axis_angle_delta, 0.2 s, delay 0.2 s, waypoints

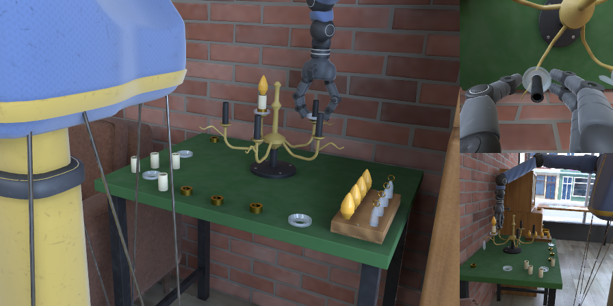R 847 -175 178, -1 0 -100, 0 100 0, 52, tips 0 -39 177, 15 34 178, -15 37 178. Base. Camera -544 -728 520, 80 51 -32, 54 -84 2

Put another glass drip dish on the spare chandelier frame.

position: 0.0 0.0 8.0; rotation: -0.26 -0.96 -0.07 0.3; gripper: 8.3; thumb: 0.0 -1.6 0.0; index: 0.0 1.8 0.0; middle: 0.0 1.6 0.0
base: 0.0 0.0 0.0
